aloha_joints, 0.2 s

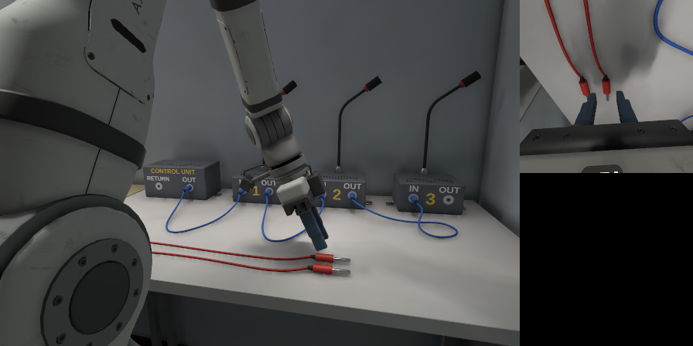R joints 22 21 127 -43 37 117, 413 -239 46, -10 -40 -91, 97 -22 -1, 32. Torso joints 393. Camera -120 -154 288, 98 4 -22, 3 -100 -3
[0.382, 0.363, 2.219, -0.744, 0.643, 2.033, 0.29, 0.393]

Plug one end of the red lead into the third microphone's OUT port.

[0.398, 0.420, 2.222, -0.807, 0.598, 2.108, 0.29, 0.393]
